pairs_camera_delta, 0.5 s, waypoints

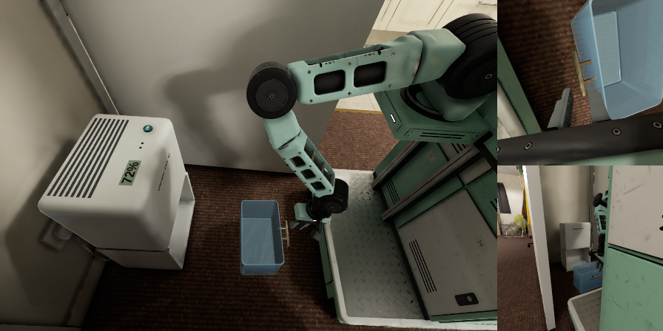R 169 210 801, -30 57 77, -95 -16 -25, 23. Camera 968, 6 -59 -80

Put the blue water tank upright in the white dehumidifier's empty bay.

position x=-21 y=+47 z=+60
